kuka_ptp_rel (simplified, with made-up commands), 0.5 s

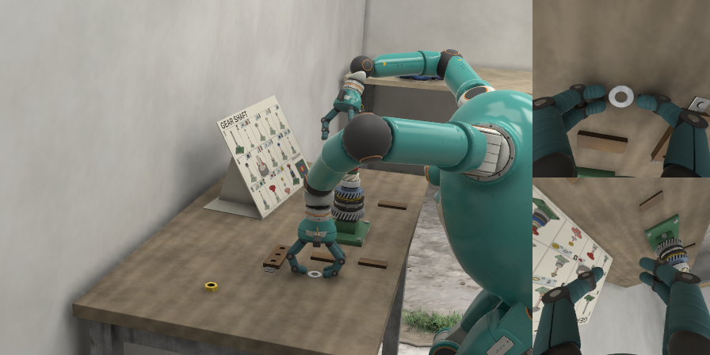R joints 90 97 -60 114 -57 58 63, 481 -228 206, 19 57 -80, -88 45 11, 50, tips 0 -34 145, 12 33 146, -12 34 147. L joints 116 82 -116 124 -94 56 75, 400 280 2, -1 1 -100, 98 19 -1, 38, tips 0 28 129, 12 -27 131, -12 -27 131. Torso joints 410. Camera 60 1807 766, 28 -91 -32, -95 -30 3

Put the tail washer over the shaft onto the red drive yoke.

R: PTP_REL {A1 0.04, A2 -0.13, A3 -0.01, A4 -0.10, A5 -0.07, A6 0.06, A7 0.06}
R: GRIP(50.5)
L: PTP_REL {A1 -0.60, A2 -0.31, A3 -0.09, A4 -0.34, A5 -0.45, A6 -0.47, A7 0.08}
L: GRIP(23.9)
L: SET_thumb({thumb_x 0.0, thumb_y -4.0, thumb_z 0.7})
L: SET_index({index_x 0.0, index_y 5.3, index_z 0.2})
L: SET_middle({middle_x 0.0, middle_y 9.4, middle_z 0.3})
